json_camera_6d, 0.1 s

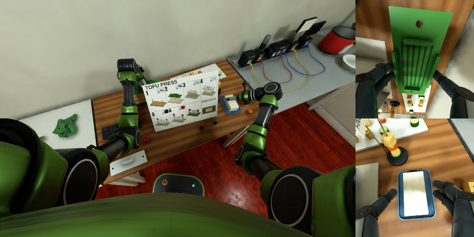R 368 -133 863, -11 -8 99, 98 -18 9, 73, tips 0 -45 146, 12 45 147, -12 45 147. L -208 -223 875, 26 39 88, -33 -83 46, 72, tips 0 43 145, 12 -46 146, -12 -46 147. Base. Camera 779, 0 -47 -88
{"right": {"position": [0.368, -0.133, 0.863], "rotation": [-0.173, -0.980, -0.094, 0.979, -0.182, 0.094], "gripper": 0.073, "thumb": [0.000, -0.045, 0.146], "index": [0.012, 0.045, 0.147], "middle": [-0.012, 0.045, 0.147]}, "left": {"position": [-0.208, -0.223, 0.875], "rotation": [-0.908, 0.410, 0.087, -0.329, -0.825, 0.460], "gripper": 0.072, "thumb": [0.000, 0.043, 0.145], "index": [0.012, -0.046, 0.146], "middle": [-0.012, -0.046, 0.147]}, "base": [0.000, 0.000, 0.000]}

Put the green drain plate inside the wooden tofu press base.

{"right": {"position": [0.368, -0.132, 0.863], "rotation": [-0.173, -0.980, -0.094, 0.979, -0.182, 0.094], "gripper": 0.074, "thumb": [0.000, -0.046, 0.146], "index": [0.012, 0.045, 0.146], "middle": [-0.012, 0.045, 0.146]}, "left": {"position": [-0.208, -0.220, 0.879], "rotation": [-0.908, 0.410, 0.088, -0.329, -0.825, 0.459], "gripper": 0.058, "thumb": [0.000, 0.020, 0.141], "index": [0.012, -0.025, 0.144], "middle": [-0.012, -0.027, 0.145]}, "base": [0.000, 0.000, 0.000]}
